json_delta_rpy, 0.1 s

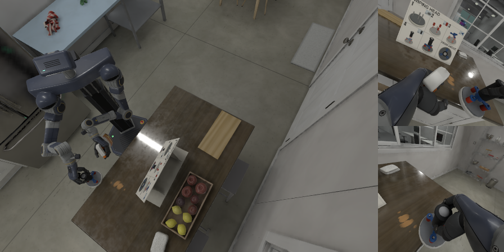R 570 -210 171, 24 30 -92, 79 -62 1, 27, tips 15 26 124, 25 67 125, 4 68 125, -10 43 56, -22 42 50. L 461 -107 123, 69 -54 -48, -54 -83 14, 36, tips 13 -25 123, 22 -78 126, 4 -74 126, -9 -27 71, -18 -27 74. Base. Camera 1082 336 1425, -37 13 -92, 46 89 -6

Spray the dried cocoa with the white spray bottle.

{"right": {"grip": 0.12}, "left": {"grip": 0.37}}
